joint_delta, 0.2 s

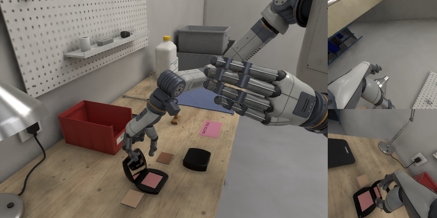R joints 30 26 -32 85 17 -73 42, 529 -186 105, -6 6 -100, 97 -22 -8, 30, tips 15 25 124, 24 70 125, 6 70 125, -10 40 66, -21 39 59. L joints -5 15 -16 128 -27 -9 113, 453 54 411, 58 -80 13, -70 -58 -42, 96, tips 15 12 123, 21 -106 124, 4 -106 125, -13 -107 122, -28 -104 102. Torso joints 784. Camera 679 344 528, -34 -82 -45, -92 39 -2

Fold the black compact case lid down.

R522473508476446447571504t500497500i500501500m500502500r500500501l500500500
